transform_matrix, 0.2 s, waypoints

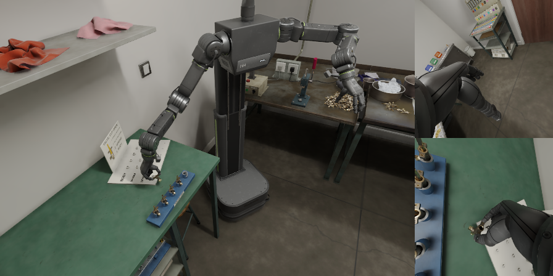R 268 -630 66, 2 40 -92, -3 -92 -40, 17, tips 12 19 104, 13 60 106, 6 37 55, -9 35 48, -18 35 44. L 524 220 316, 0 0 -100, -100 0 0, 81, tips 13 10 103, 18 -89 104, 3 -90 105, -11 -90 102, -24 -88 86. Base. Camera 1047 -675 880, -71 30 -64, 44 90 -6
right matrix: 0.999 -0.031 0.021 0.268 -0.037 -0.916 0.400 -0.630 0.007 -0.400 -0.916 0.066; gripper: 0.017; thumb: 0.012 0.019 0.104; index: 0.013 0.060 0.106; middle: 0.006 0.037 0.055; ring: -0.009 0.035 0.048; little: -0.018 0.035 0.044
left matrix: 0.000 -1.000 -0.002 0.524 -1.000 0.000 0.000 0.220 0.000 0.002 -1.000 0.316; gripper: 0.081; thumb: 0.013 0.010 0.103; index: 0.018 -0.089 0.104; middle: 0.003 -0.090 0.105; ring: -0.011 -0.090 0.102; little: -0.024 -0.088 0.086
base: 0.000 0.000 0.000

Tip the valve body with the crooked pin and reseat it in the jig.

right matrix: 0.930 -0.314 0.190 0.266 -0.367 -0.800 0.475 -0.645 0.003 -0.512 -0.859 0.064; gripper: 0.001; thumb: 0.013 0.027 0.103; index: 0.013 0.053 0.104; middle: 0.006 0.038 0.055; ring: -0.009 0.036 0.048
left matrix: 0.000 -1.000 -0.002 0.524 -1.000 0.000 -0.001 0.220 0.001 0.002 -1.000 0.316
base: 0.000 0.000 0.001
